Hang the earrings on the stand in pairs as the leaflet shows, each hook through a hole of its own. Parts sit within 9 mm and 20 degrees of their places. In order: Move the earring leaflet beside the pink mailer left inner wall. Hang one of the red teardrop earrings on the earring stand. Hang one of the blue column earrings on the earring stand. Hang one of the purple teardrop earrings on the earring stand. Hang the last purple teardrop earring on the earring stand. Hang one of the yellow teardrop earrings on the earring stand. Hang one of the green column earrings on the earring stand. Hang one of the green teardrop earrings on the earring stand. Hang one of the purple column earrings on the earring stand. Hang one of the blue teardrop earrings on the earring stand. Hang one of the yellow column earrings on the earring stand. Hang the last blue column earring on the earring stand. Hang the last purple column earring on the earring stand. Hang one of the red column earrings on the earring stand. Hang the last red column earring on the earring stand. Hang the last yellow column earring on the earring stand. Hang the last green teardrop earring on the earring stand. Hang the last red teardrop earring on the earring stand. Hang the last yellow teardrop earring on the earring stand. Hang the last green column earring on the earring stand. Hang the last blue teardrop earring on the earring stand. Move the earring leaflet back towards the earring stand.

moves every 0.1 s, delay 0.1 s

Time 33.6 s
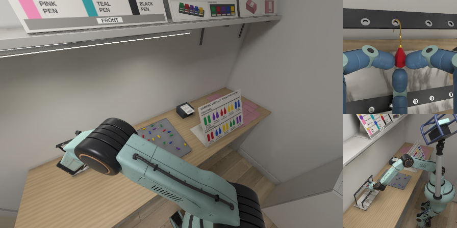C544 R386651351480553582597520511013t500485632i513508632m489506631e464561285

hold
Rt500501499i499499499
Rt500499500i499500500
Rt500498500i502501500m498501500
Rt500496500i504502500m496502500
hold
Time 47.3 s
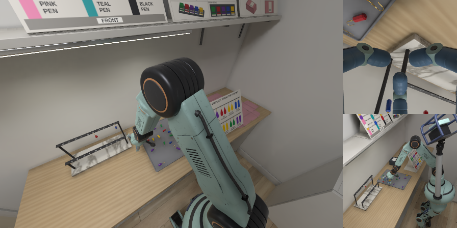C544 R446662353466589531427496432024t500480633i518510633m483510633e500532302

R535513497485476482500
R525510498493468486500
R517508499499463489500
R513507499500460491500
R513509499500461493500
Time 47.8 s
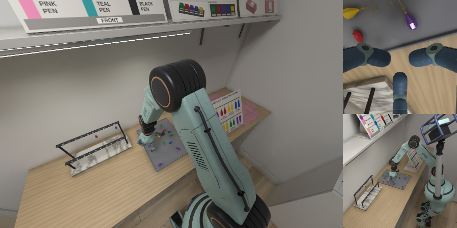C544 R461668351486599504474500403024t500480633i518510633m483510633e503535309

R514512499499465494500
R512514500498473494500
R508515500498487496500
R504513499499497498500
R502507500
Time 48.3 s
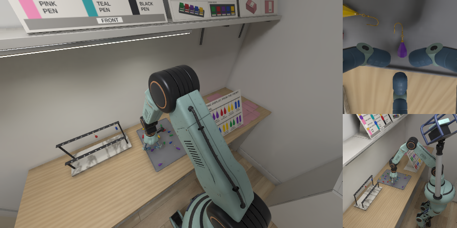C544 R467676350496600497521498402024t500480633i518510633m483510633e501541314

R500501500500500500500
hold
R500500500
hold
hold
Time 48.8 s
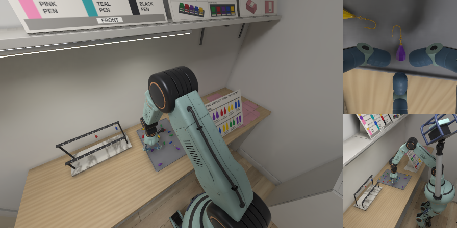C544 R467676350496600497521498402024t500480633i518510633m483510633e500541314

R499501499
R494505495498500502500
R489510491496500504500
R492514493
R497515497
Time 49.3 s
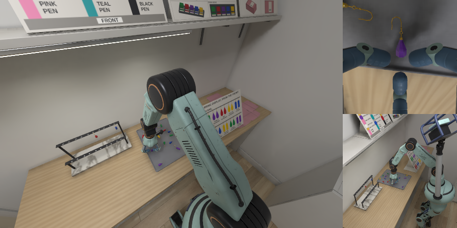C544 R464680347493600493521495402024t500480633i518510633m483510633e498544316

R500511499
R500506501
R497500504
R494496506
R496497504
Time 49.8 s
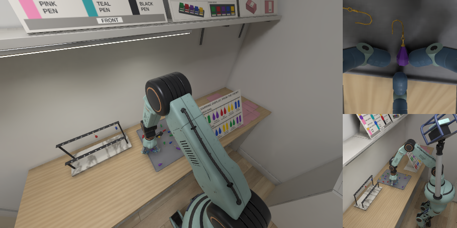C544 R463683348493599493521495402024t500480633i518510633m483510633e497546317

hold
R500500500
hold
hold
Rt500502500i498499500m501499500
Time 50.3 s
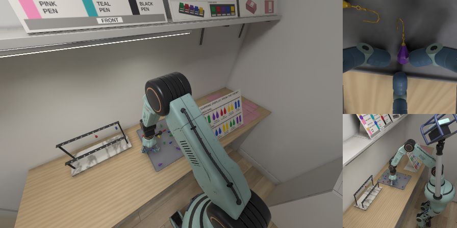C544 R463682349493599493521495402024t500480633i518510633m483510633e497546317

R501502498t500505500i495498500m504497500
R502504497t500505500
R501504498t500500499i499500499m501500499
Rt500502499i497498498m503498498
hold
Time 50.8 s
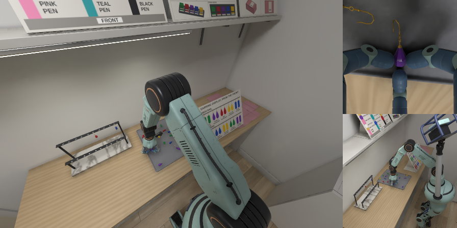C544 R463684348493599493521495402016t500483632i514508632m486508632e497546317

hold
hold
Ri498498499m501500500
hold
Rm501500500
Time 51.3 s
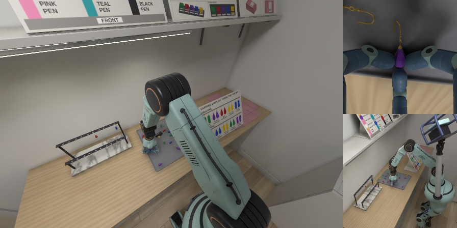C544 R463684348493599493521495402013t500485632i512508632m488506631e497547317

R500498500t500502499
R496489499501499501500
R490479498503497502500
R477472497505490502500
R463470495507482500500
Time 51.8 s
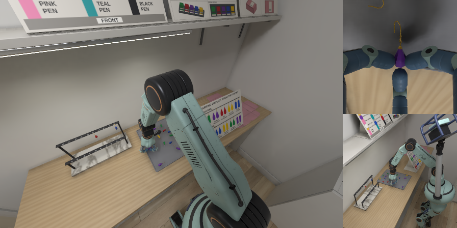C544 R458676347491600497528500404012t500485632i512508632m489506631e497541313

R451472494510475497500
R445475493513471494500
R444479491515469492500
R445481490517469491500
R446481490520470491500
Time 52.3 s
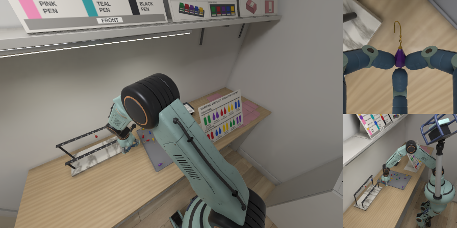C544 R432663344498599516570513430012t500485632i512508632m489506631e488540302

R448481490522470491500
R448481489524471492500
R448481489525473493500
R446481489526474495500
R445481490526476497500
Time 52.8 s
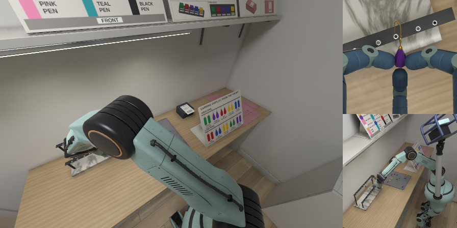C544 R399651338492581559598517490012t500485632i512508632m489506631e472548285

R447484494524481500500
R451488499520486502500
R462495506513491503500
R474501511507496504500
R484505513504500504500
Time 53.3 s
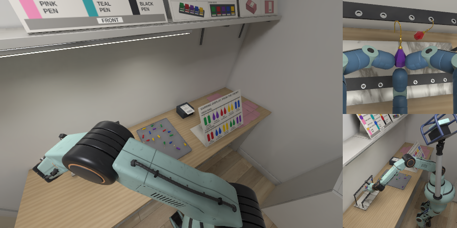C544 R375645339475559577597518518012t500485632i512508632m489506631e463559280

R491506511502501503500
R496503507
R499501503
hold
hold
R499503500
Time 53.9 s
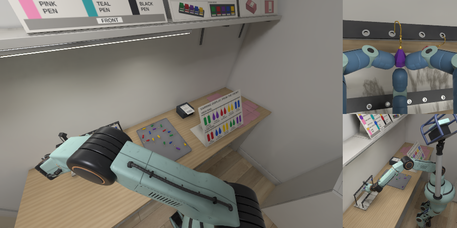C544 R373647342474557578596520517012t500485632i512508632m489506631e461563281

R498505501
R498506502
R499505502
R500504502
R500503502
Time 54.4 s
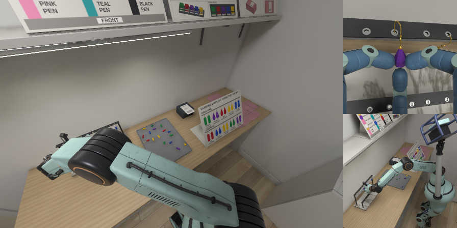C544 R372649343474557578596520517012t500485632i512508632m489506631e460565281

hold
hold
hold
R500501499
R501503498
R501504498
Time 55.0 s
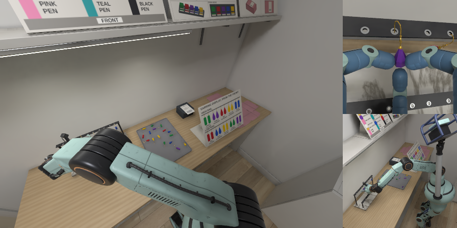C544 R372650343474557578596521517012t500485632i512508632m489506631e460566282

R501504497
R501503498
hold
hold
hold
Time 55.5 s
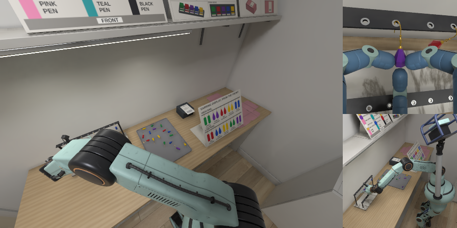C544 R372652342474557578596521517012t500485632i512508632m489506631e460566281

Rt500501500i499498500
Rt500499500i499500500
Rt500498500i502501500m498501500
Rt500496500i504502500m496502500
Ri504502500m495503500
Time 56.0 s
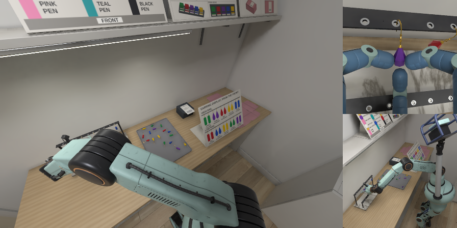C544 R372652342474557578596521517014t500484632i513508632m488507631e460566281

Rt500497500m496502501
Ri502501500m497502501
Rm498501501
R504498495500500499500i501500500
R511495487499499497500
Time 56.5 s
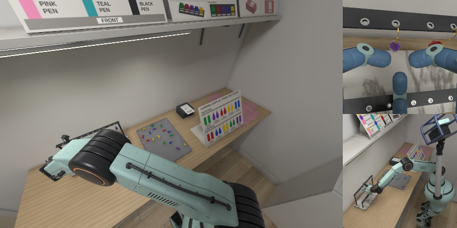C544 R373651342474557578596520517023t500480632i517510632m483510632e460565281

R523494481494501497500
R538497478488506497500
R550502479482512498500
R557507482477519500500
R559511487474524502500
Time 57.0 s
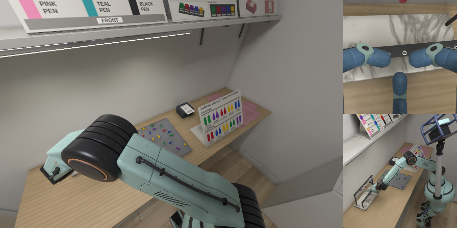C544 R392651331485573567598519502023t500480632i517510632m483510632e467552279

R559512491473527503500
R558512492473530505500
R556512494474531507500
R554511496476532508500
R555511498478534508500
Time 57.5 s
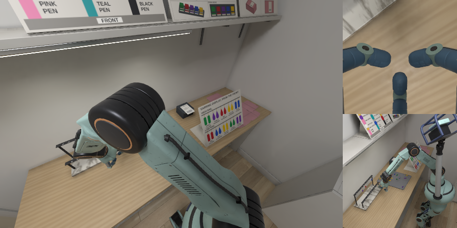C544 R423658326500596529582516445023t500480632i517510632m483510632e481538287

R557511499481535508500
R558511499484535507500
R560512500487535506500
R561513501490533504500
R559513501493528502500
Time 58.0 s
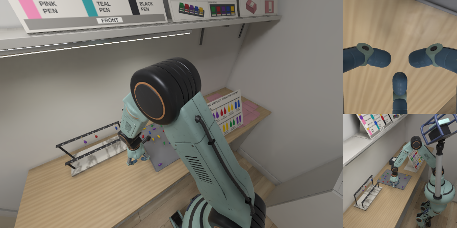C544 R458665325494600499522500402023t500480632i517510632m483510632e500529298

R555514501496522499500
R546514501498516497500
R535514501498510497500
R523514502498506497500
R513514502498503497500
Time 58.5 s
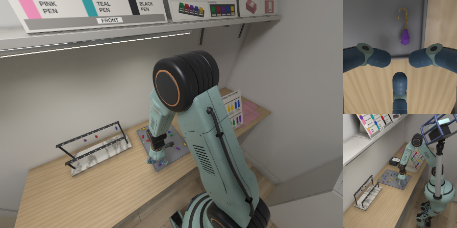C544 R480672325495600495495495400023t500480632i517510632m483510632e506528303

R505510501498501497500
R502505500
hold
hold
hold
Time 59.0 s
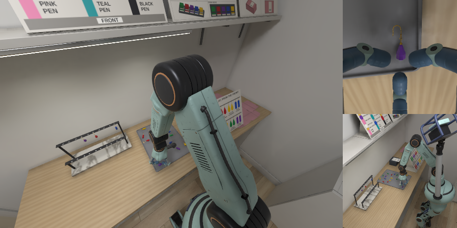C544 R483676325498600493493493401023t500480632i517510632m483510632e505531306

hold
hold
R492506496499500503500
R486512492498501505500
R490515494498501504500
